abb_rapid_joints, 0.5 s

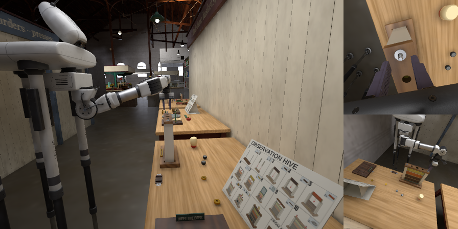R joints -10 105 -90 73 -76 95 -6, 651 446 348, 1 -1 -100, 100 0 1, 36. Torso joints 675. Base. Camera 635 -913 560, 4 98 -19, 100 -4 -3
MoveAbsJ [-10.2,105.5,-89.5,72.6,-75.7,95.5,-6.5], vmax, fine, tool0;
g_MoveTo 35.8;
Set_torso [674.7];
Set_base [0.0,0.0,0.0];

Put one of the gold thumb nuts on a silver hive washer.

MoveAbsJ [-2.5,106.0,-88.4,72.9,-75.6,96.8,-13.6], vmax, fine, tool0;
g_MoveTo 44.3;
